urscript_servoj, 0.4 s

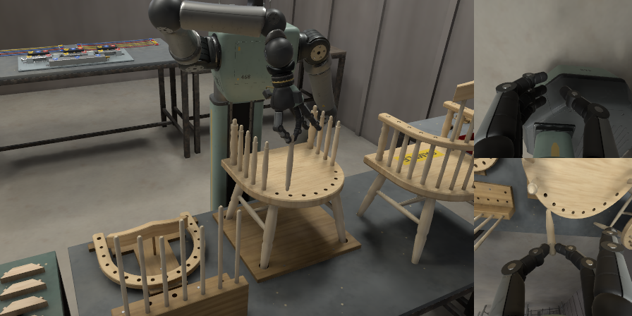R joints 126 26 -107 103 -70 22 60, 552 -64 1063, 21 16 -97, -34 94 8, 5, tips 0 -14 145, 23 84 143, 0 10 147, -23 87 141. L joints -10 29 -118 48 25 -24 -74, -141 295 322, 0 -2 -100, 100 1 0, 20, tips 0 20 145, 23 -18 146, 0 -18 146, -23 -18 146. Torso joints 665. Base. Camera 1491 -552 1566, -83 29 -48, 32 95 3
servoj([2.2048, 0.4555, -1.8674, 1.7893, -1.2209, 0.3823, 1.0452]) # right
rq_move(244) # right
set_thumb([0.000, -0.014, 0.145]) # right
set_index([0.023, 0.084, 0.143]) # right
set_middle([0.000, 0.010, 0.147]) # right
set_ring([-0.023, 0.087, 0.141]) # right
servoj([-0.1753, 0.4994, -2.0636, 0.8423, 0.4394, -0.4166, -1.2881]) # left
rq_move(215) # left
set_thumb([0.000, 0.020, 0.145]) # left
set_index([0.023, -0.018, 0.146]) # left
set_middle([0.000, -0.018, 0.146]) # left
set_ring([-0.023, -0.018, 0.146]) # left
set_torso([0.665])
set_base([0.000, 0.000, 0.0000])

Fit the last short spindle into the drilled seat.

servoj([2.1898, 0.2540, -1.7970, 1.7499, -1.1995, 0.3817, 1.1830]) # right
rq_move(255) # right
set_thumb([0.000, -0.005, 0.142]) # right
set_index([0.023, 0.089, 0.140]) # right
set_middle([0.000, -0.004, 0.140]) # right
set_ring([-0.023, 0.088, 0.141]) # right
servoj([-0.1759, 0.4977, -2.0633, 0.8386, 0.4392, -0.4150, -1.2871]) # left
rq_move(214) # left
set_index([0.023, -0.019, 0.147]) # left
set_middle([0.000, -0.019, 0.147]) # left
set_ring([-0.023, -0.019, 0.147]) # left
set_base([0.000, 0.000, 0.0002])
